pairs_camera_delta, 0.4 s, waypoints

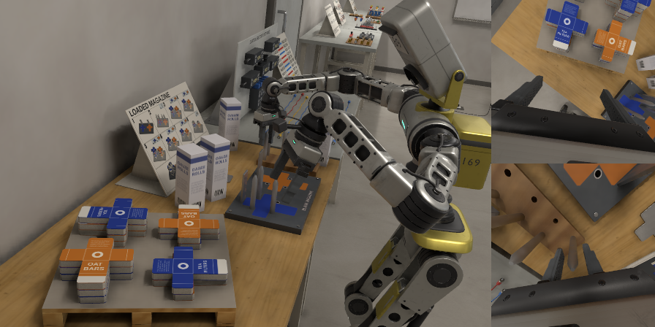R 76 -84 1875, -9 91 41, -72 23 -65, 36. L 82 50 1155, -45 84 30, -17 -41 90, 110. Base. Camera 771, 9 -91 -40

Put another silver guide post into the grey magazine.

R: position x=+0 y=+0 z=+0 rotation rx=+0.0 ry=+0.0 rz=+0.1 grip=-36 | L: position x=+0 y=+0 z=+0 | base forward=+0 left=+0 turn_left=+0.0
